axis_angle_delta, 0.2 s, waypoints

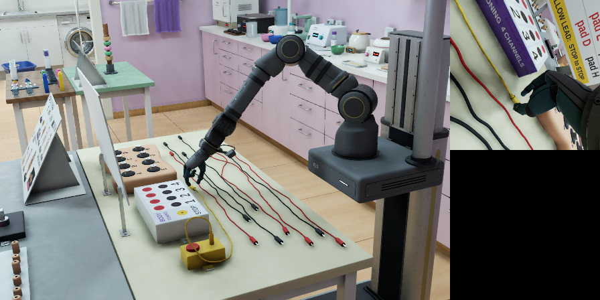R 533 -216 788, 3 -23 -97, 99 13 0, 10, tips 13 23 104, 13 56 105, 5 36 61. Base. Camera 988 1277 1456, -34 -88 -34, -93 37 -4

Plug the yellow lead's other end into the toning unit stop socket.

position: 0.0 0.2 1.1; rotation: -0.98 -0.15 0.13 11.5; gripper: 1.0; thumb: 0.0 -0.1 0.0; index: 0.0 0.0 0.0; middle: 0.0 0.0 0.0
base: 0.0 0.0 0.0
